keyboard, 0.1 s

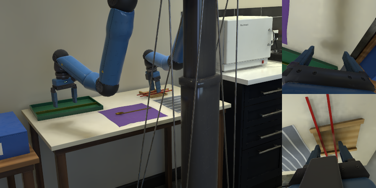R 73 530 2063, 15 98 8, -51 0 86, 61. L -387 456 1580, 0 100 0, -75 0 -66, 94. Base. Camera 568, -1 26 97, 100 4 0

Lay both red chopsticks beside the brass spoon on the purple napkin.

R> f3
